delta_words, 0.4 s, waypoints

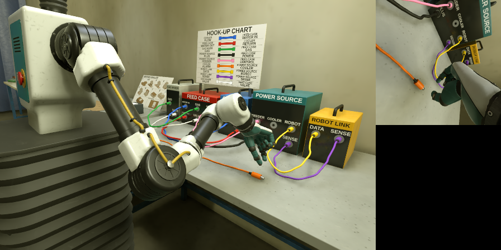R 257 303 659, 34 90 -27, 64 0 77, 13, tips 15 27 124, 15 67 125, 6 44 74, -10 40 66, -21 39 60. Base. Camera 377, 1 28 96, 100 -3 0

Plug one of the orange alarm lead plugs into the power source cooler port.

R left 18 down 50 away 15 tipnear 15 cw 3 tipright 16 close 1t500500500i500500500m500500500r500500500l500500500
